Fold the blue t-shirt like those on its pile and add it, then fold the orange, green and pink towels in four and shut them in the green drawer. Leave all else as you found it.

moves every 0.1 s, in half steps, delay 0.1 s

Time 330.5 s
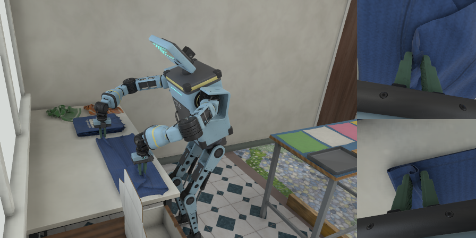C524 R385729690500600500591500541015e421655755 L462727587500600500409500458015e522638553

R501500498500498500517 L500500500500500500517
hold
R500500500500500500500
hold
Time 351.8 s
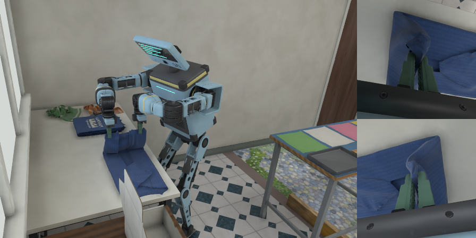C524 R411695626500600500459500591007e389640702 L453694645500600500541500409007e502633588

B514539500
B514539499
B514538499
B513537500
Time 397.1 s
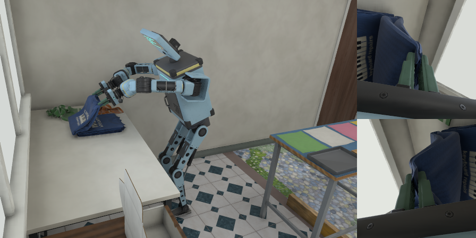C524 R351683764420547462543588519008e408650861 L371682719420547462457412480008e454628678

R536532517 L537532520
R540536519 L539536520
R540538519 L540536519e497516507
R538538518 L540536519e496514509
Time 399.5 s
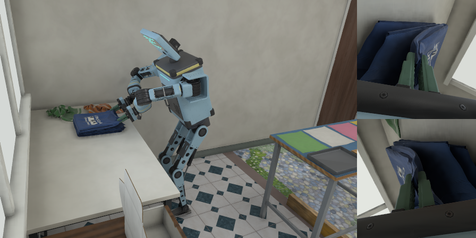C524 R379717778419544462540590518008e419664871 L400717733419544462460410482008e452651689

R509508504 L510508502
R509508504 L509508504
R505504504 L507504503
R501502503 L504502502501498503500
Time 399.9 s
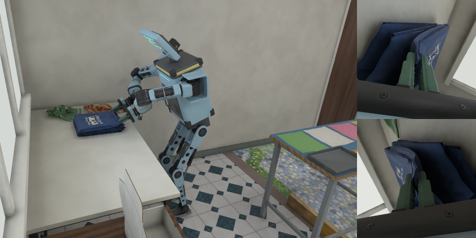C524 R381719778419544462540590518008e420665871 L402718733419544462460410482008e452653689

hold
L500500500500500500500
hold
hold
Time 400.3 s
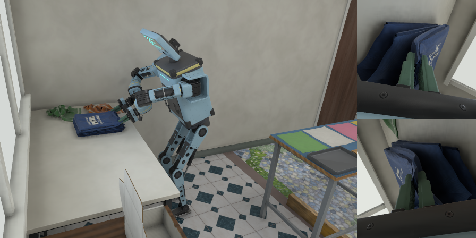C524 R381719779419544462540590518008e420665871 L402718734419544462461410481008e453653689

hold
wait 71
R500498500500500500504 L500498500500500500504
hold
R500498500500498500508 L500496500500500500507
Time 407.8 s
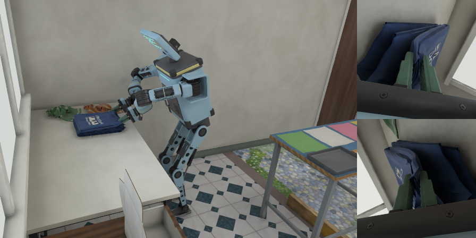C524 R381719779419544462540590518012e420665871 L402718733419544462460410481012e453653689

R502498501
R502496501500500500507 L500496500500500500508
hold
R506498507500500500503 L509498500500500500503
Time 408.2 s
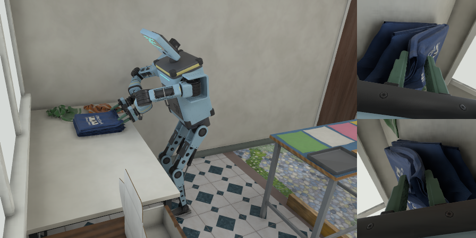C524 R381718779419544462540590519027e420664872 L402717733419544462460410481028e453653689

R517498521501500498500 L528498497502500496500
R526496534503500495500 L544496496503500495500
R529496542504500491500 L549494494504500491500
R526496543506500487500 L550494492506500487500e503488479
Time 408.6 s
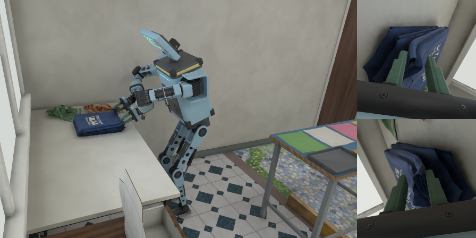C524 R385717784420547462542588520030e422662875 L409717733420547463458412480031e453653687

R524494544508500484500 L549492490508500484500
R517490539509500480503 L541490488509500480503
R509484528511500476500 L528484487509500476500
R499478517513500473503 L512478488511500472503
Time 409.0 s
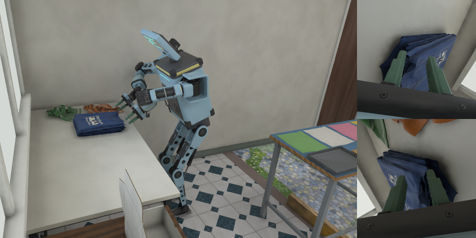C524 R389716793427559466553581525033e427655883 L418715731427559466446419475034e454650681

R491474509514500469500 L501474489513500471500
R489472504514502469503 L496474489514500469500
R491472505513502468500 L496472489514500469500
R492472503513500468500 L496472485513500471505
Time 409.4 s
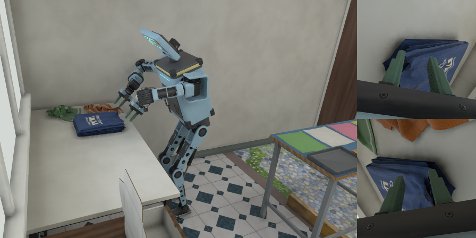C524 R388710795441576473569565532039e427648884 L419710728442577473430436468037e457644671

R489472499511500472500 L500474476512500475500
R489474495509500476504 L503478466510500478500e524472454
R487476494510500478500e474486479 L505480460508502482500
R485476493510500478500 L507480457508502482503
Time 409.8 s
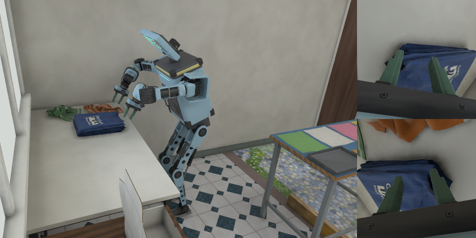C524 R385704795458588480580547537043e424645882 L419704723458588480420453463042e462639662

R485474495509500480500 L509480456508500482500
R486476496509500480504 L508482455508498482500
R486476496509500480500 L507482457508500484500
R485476493509502480500 L507482457508500484504
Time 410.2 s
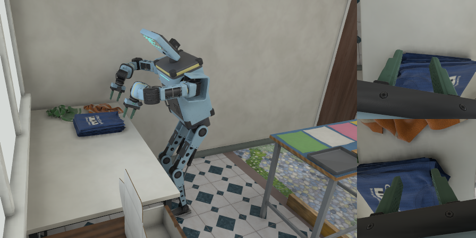C524 R382699794471595486586532540047e419642877 L421700713470594486415467460045e468635652

R485474493508502482500 L508482455508500482500
R487476494508500482503 L508482460508500484500
R490482498507500485500 L506486468506500487500
R494488499504500491500 L503490479502500490500
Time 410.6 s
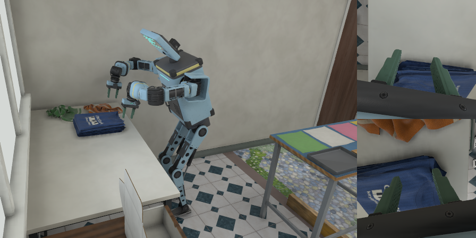C524 R379694792485599493589517542050e413641871 L423696705481598492411480459049e475633645

hold
hold
hold
hold
B498502498
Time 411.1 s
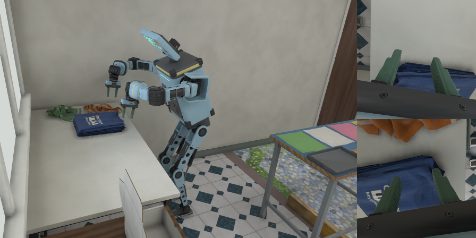C524 R379693792487599494590514542050e412641869 L423695703485599493411483459049e476633644

B490508493
B479517486
B470524481
L510496498501500503500 B466527478
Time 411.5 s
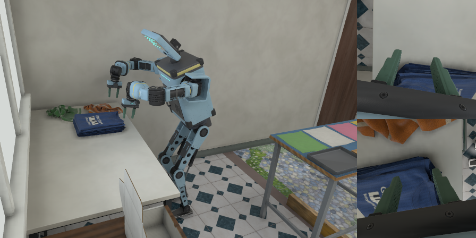C524 R383694794488599494591514540050e419641870 L426696704485599493410483460049e479633644

B468526479
B475520484
B487510492
hold
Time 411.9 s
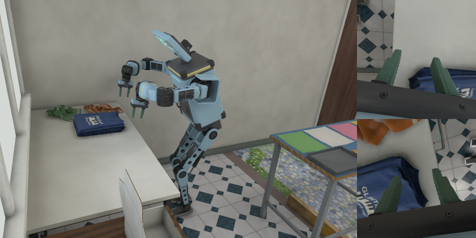C524 R403692797486599495593514535050e442641871 L441695705483598494408482466049e489633641

hold
hold
hold
hold
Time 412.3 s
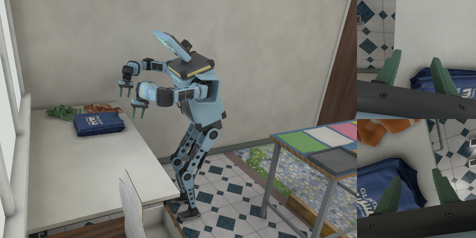C524 R403693798487599495593514534050e443641871 L440695705484598494408483466049e489633641

hold
hold
hold
hold
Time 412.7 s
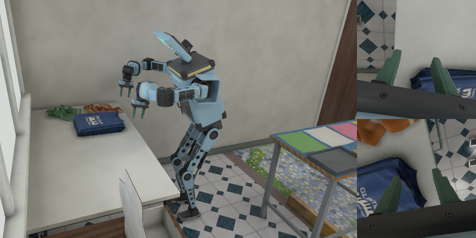C524 R403693798487599495593514534050e443641871 L440695705483598494408483466049e489633641

R499502502
R492510510501506498500
R484522520500514496500
R475534533500522494500
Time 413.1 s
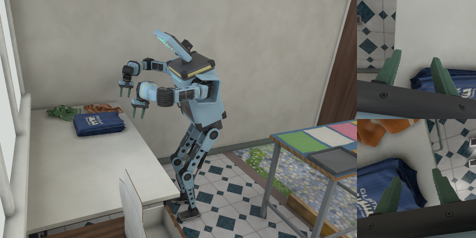C524 R403694798487599496594514533050e443641871 L440695705483598494408482466049e489633641

R467544543501530492500
R466550547502532490500
R464550544502532490500
R464550544501532492500
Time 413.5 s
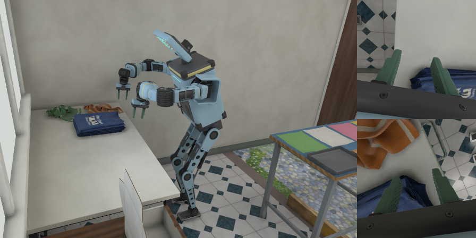C524 R397702807493600498599507514050e444643872 L440695705483598494408482466049e489633641

R466548545501530492500
R472538536500524494500
R480526525501518496500
R489514513501510498500
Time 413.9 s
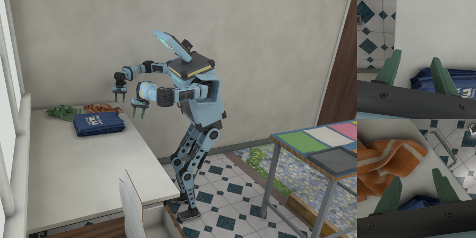C524 R389712816499600499600501492050e444647871 L440695705483598494408482466049e489633641

hold
R500500500
hold
hold
R502506501
